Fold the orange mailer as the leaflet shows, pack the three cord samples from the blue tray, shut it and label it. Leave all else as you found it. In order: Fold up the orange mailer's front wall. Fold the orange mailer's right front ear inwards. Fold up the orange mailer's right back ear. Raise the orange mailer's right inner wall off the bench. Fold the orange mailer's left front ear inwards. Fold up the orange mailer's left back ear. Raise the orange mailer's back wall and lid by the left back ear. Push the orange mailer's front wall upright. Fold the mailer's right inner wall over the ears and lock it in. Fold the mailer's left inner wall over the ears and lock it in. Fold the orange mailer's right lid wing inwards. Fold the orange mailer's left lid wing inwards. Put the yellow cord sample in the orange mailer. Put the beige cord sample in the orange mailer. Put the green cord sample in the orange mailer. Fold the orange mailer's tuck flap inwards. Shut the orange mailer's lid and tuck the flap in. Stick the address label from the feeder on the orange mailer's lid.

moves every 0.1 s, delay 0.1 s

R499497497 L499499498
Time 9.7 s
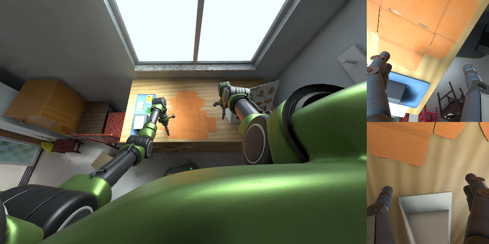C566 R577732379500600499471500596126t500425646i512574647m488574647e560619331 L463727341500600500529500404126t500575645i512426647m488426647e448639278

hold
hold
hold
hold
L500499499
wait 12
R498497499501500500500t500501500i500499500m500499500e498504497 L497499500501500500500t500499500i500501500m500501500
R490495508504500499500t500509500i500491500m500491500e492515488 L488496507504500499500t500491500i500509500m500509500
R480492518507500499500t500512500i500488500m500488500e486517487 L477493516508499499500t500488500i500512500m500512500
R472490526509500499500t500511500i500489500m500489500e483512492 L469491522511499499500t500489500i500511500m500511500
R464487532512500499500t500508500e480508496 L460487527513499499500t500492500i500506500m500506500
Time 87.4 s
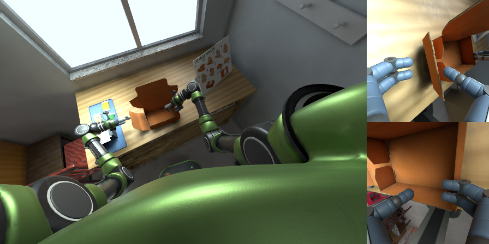C566 R477694359459590488582542538044t500469629i512530630m488529631e539649290 L401688338544567560583444501048t500533629i512468631m488468631e423651246

L509529507
L523516511
L532505514
L535499515
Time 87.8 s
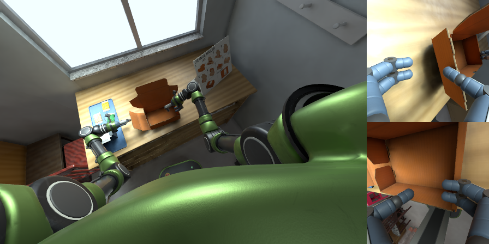C566 R477694359459591488582542538044t500469629i512530630m488529631e539649290 L402696340547564561582442498048t500533629i512468631m488468631e422650248

L536493516
L537489517
L541490518
L543494519
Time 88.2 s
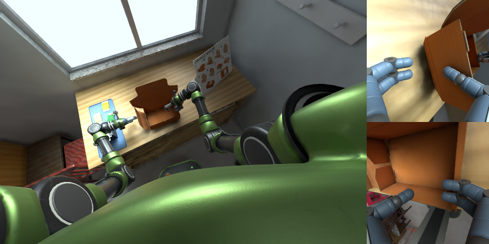C566 R477694359459590488582542538044t500469629i512530630m488529631e539649290 L415694345546565561582443499048t500533629i512468631m488468631e429652246

L540502517499499501500
L533507515498498503500
L525511510497495507500
L518513507496493510500
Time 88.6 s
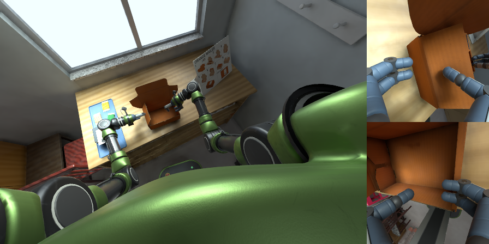C566 R477694359459590488582542538044t500469629i512530630m488529631e539649290 L427694350544567560583444501048t500533629i512468631m488468631e433653244

L513513504495492513500
L510513502494491514500
L507512501494491514500
L505511501495492513500t500502502
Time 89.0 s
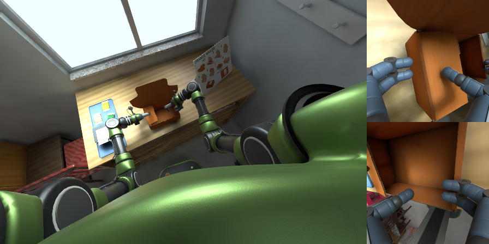C566 R477694359459590489582542538044t500469629i512530630m488529631e539649290 L431698352529575560589457511047t500532629i512468631m488468631e437654239

L503508501496494509500
L502505501498497505500
hold
hold
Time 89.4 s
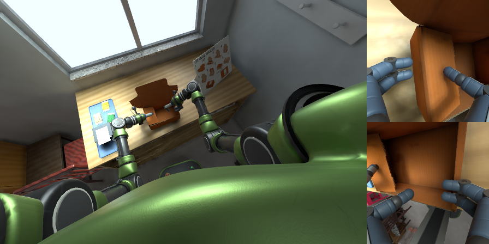C566 R477694359459590489582542538044t500469629i512530630m488529631e539649290 L432700351518579558592466518049t500534630i512468631m488468631e438654237

hold
L502505503500496507500i500508500m500508500
L504509506500493513500i500512500m500512500
L503512507501490517500i500512500m500512500
